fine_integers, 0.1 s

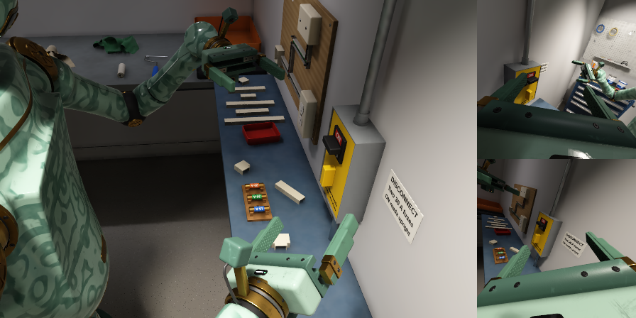R 461 -221 321, 74 67 6, 53 -64 55, 110. L 489 118 375, 31 -95 -3, -95 -31 6, 110. Base. Camera 275 -526 700, 21 76 -61, 96 -26 1
46063,-22124,32107,-16508,-12796,-22076,11000,48903,11751,37542,14873,-10135,13770,11000,0,0,0

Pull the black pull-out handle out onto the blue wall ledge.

47293,-23086,29101,-16188,-10937,-23738,11000,50395,10798,35423,14782,-9364,14652,11000,-10,-2,0
